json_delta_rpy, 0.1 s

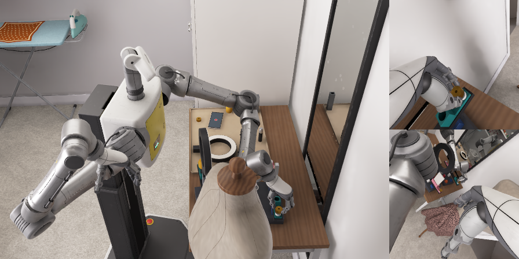R 129 -428 570, -3 -22 -97, 76 63 -17, 104, tips 9 -10 133, 25 112 135, 7 113 135, -11 113 131. L 653 -111 176, 1 -7 -100, -97 25 -2, 22, tips 15 -29 134, 25 -69 136, 7 -67 135, -11 -47 60. Base. Camera 588 -1190 1515, -19 73 -65, 98 22 -4

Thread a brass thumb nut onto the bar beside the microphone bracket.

{"left": {"position": {"x": 0.2, "y": 0.9, "z": -2.1}, "grip": 0.07}}
